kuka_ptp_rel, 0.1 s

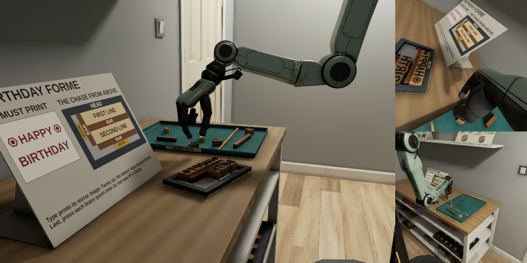R joints -25 6 98 16 -75 -29, 509 280 74, -4 -4 -100, 59 81 -6, 11, tips 20 35 149, 21 78 150, 8 52 90, -13 49 79. Torso joints 725. Base. Camera -53 1205 349, 50 -83 -24, -86 -51 0

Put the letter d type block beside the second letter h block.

PTP_REL {A1 2.28, A2 -0.61, A3 -0.19, A4 0.96, A5 2.55, A6 -0.21}
